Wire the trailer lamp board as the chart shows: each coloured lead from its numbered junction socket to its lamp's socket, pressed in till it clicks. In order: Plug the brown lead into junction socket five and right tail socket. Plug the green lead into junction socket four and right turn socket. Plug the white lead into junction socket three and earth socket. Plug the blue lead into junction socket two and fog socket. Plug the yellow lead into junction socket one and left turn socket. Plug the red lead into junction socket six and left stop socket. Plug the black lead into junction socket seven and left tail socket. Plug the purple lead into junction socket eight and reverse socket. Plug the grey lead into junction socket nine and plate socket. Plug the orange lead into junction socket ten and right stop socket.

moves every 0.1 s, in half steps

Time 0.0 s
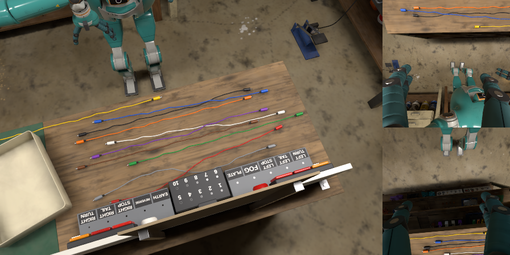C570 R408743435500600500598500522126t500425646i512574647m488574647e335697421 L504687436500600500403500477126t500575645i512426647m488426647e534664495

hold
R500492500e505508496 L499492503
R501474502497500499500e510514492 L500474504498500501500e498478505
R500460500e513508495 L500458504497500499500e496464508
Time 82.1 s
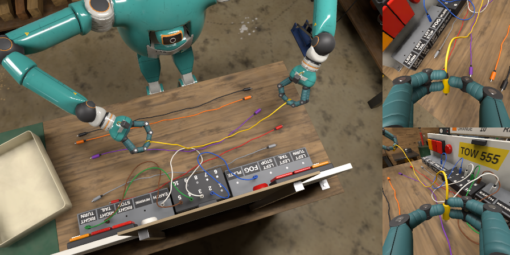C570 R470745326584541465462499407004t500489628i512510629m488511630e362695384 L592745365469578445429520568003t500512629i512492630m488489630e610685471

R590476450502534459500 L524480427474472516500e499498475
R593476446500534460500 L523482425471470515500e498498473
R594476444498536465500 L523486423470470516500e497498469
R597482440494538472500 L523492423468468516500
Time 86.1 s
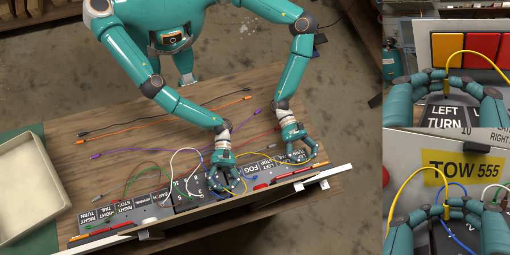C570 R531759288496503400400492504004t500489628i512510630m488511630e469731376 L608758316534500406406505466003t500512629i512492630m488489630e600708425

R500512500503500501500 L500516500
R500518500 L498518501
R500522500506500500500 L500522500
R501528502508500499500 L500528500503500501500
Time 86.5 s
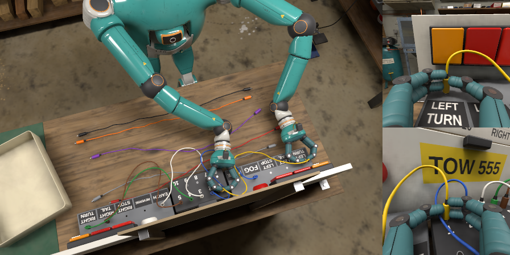C570 R530760288496504400400492504004t500489628i512510630m488511630e470732377 L608761316534499406406504466003t500512629i512492630m488489630e599710424

R502532499508500499500t500518488i500484491m500484490 L500534500
R502534499 L500536500
R502528499504500500500 L500534500
L500526500
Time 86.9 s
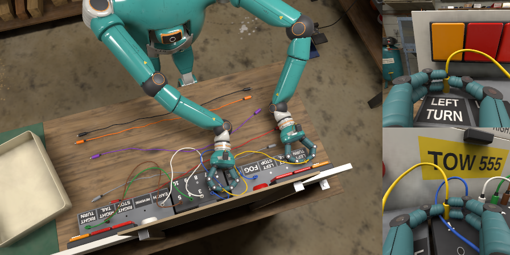C570 R530762288496506400400492504004t500489628i512510630m488511630e471733378 L608762316534498406406504466004t500512629i512492630m488489630e598712423

R502518499 L500520500
R502512499 L500512500
R502508499 L500508500
R500506500 L500506500
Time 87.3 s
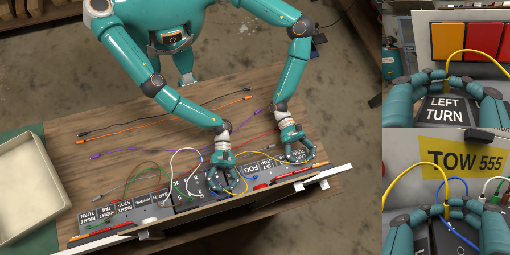C570 R531762288496508400400492504004t500489628i512510630m488511630e470732377 L608762316534500406406504466004t500512629i512492630m488489630e599711424

R499506498500500500500
hold
L500506500
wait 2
R500502500 L500502500
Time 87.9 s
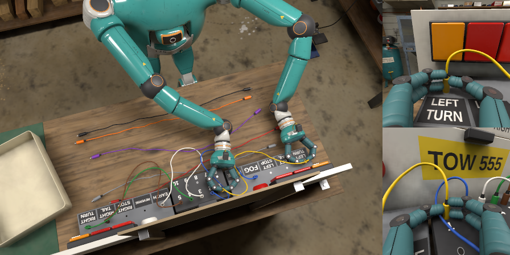C570 R531762288496507400400492504004t500489628i512510630m488511630e470732377 L608762316534500406406504466004t500512629i512492630m488489630e599711424

R500500500 L500498500
hold
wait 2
Rt500516489i500486491m500485491 L500500500t500483488i500514492m500515491
R500504500t500507495i500494496m500493496 L500502500t500492494i500505496m500507495
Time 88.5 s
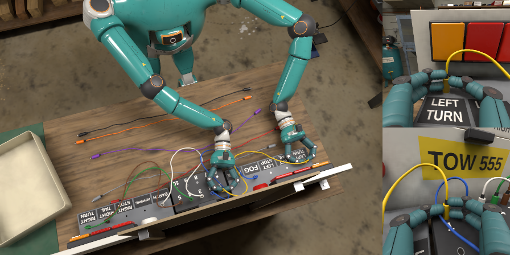C570 R531762288496507400400492504004t500489628i512510630m488511630e469732376 L608762316534500406406504466004t500512629i512492630m488489630e599711424

Rt500497500i500504499m500503499 Lt500503499i500495499m500497499
Rt500493501i500507500m500506500 Lt500507500i500491500m500493500
Rt500493501i500507501m500506500 Lt500507501i500490501m500493500
Rt500493502i500506502 Li500494502m500495501
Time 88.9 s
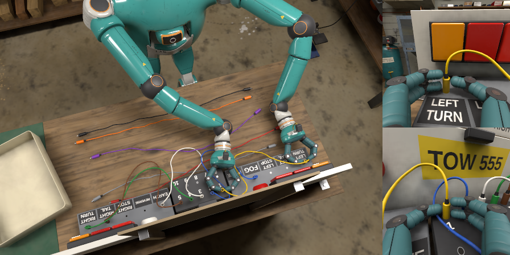C570 R531762288496508400400492504015t500483629i512516630m488516630e469732376 L608762315534500406406504466016t500517629i512485630m488484630e599711424

Rt500498501i500502501 Lt500502501m500498501
hold
Rm500499500 L500504500t500499500m500501500
Rm500499500
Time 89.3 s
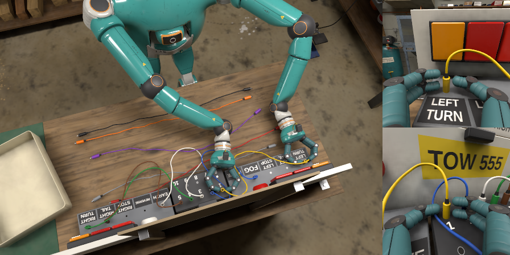C570 R531762288496508400400492504019t500481630i512518631m488518630e470732376 L608763316534500406406504466019t500519630i512482631m488482631e599711424

hold
hold
R502500510t500499500i500501500m500502500 L495502510t500502500i500499500m500498500
R502500523 L491502522
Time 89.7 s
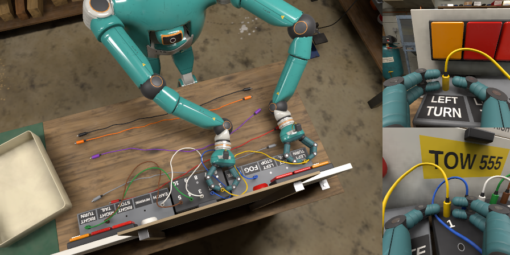C570 R531762290496508400400492504020t500481630i512518631m488518630e469732376 L608763317534501406406504466020t500519630i512482631m488482631e599711424

R500494534500498500500 L489498534
R499486539499492498500 L487492539503504501500
R499476526496476495500 L489484534508512504500
R499466509493460492500 L491480527512520504500
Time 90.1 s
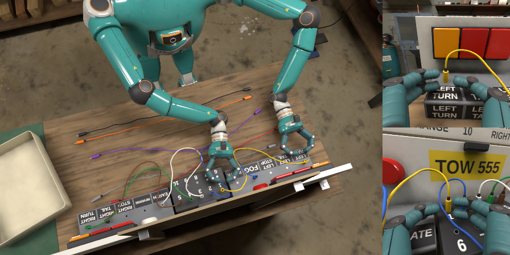C570 R531759296505506400400494495021t500480630i512519631m488519631e461728369 L606761324530503405405504470022t500520630i512481631m488481631e603707430

R496458501492450490500 L491478522517524505500
R494452502492444490500 L491478522520528503500e518452549
R490448508494442489500 L491476522524528502500
R484448514496440489500 L491474522528528500500
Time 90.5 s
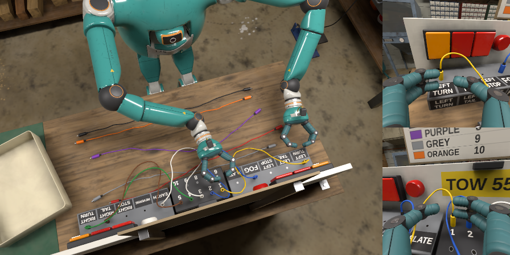C570 R531748298547498412412500453021t500480630i512519631m488519631e439718359 L603756329509521403400505492022t500520630i512481631m488481631e607697441

R473448520496440489500 L490470525531530497500
R465448526495442493500 L488468526531530493500
R455454529496444501500 L488466530531530491500
R448464532497448510500 L485468535530530489500
